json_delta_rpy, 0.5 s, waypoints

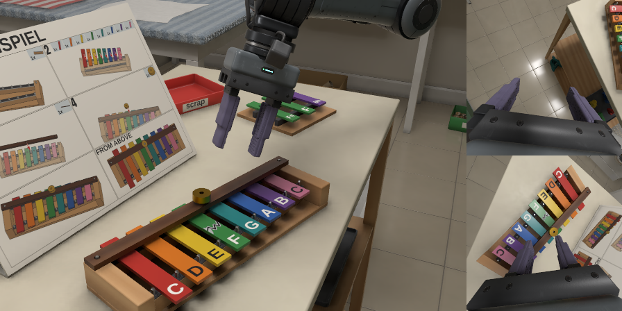R 548 -311 140, 38 -1 -92, 80 -50 33, 44. L 456 94 164, 39 -15 -91, -26 -97 5, 94. Base. Camera 1030 160 474, -63 -62 -47, -71 70 2

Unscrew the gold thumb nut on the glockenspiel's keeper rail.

{"right": {"position": {"x": 36.6, "y": -14.6, "z": -21.2}, "rotation": {"roll": 6.5, "pitch": 18.0, "yaw": -53.9}}, "left": {"position": {"x": 0.1, "y": -0.5, "z": 0.0}}}
